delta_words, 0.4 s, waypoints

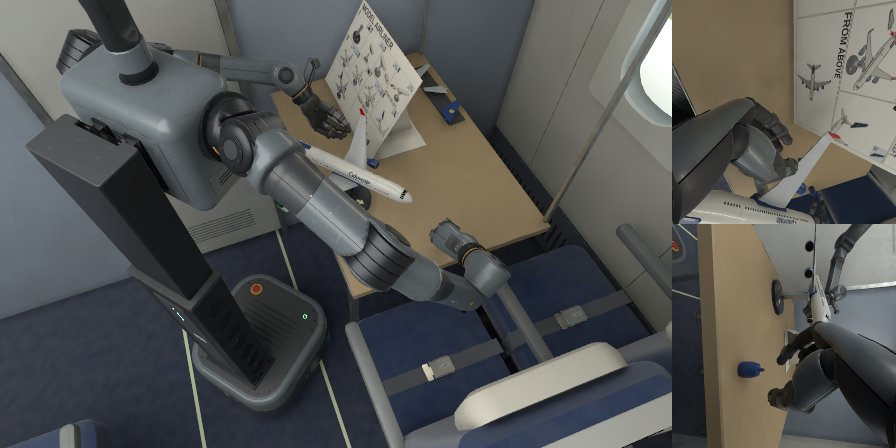R 232 1020 620, 29 69 66, -82 -17 54, 21, tips 17 20 124, 26 72 125, 6 44 74, -13 40 67. L -32 959 959, 82 16 -55, 9 -98 -15, 19, tips 17 -29 123, 25 -65 124, 6 -65 125, -13 -40 66. Base. Camera 1939, -5 84 55, 100 6 0

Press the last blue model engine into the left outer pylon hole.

R left 6 down 10 near 2 tipaway 1 open 1t500500500i500500500m500500500r500500500 L right 0 close 1t500500500i500500500m500501500r500500500 B500500500
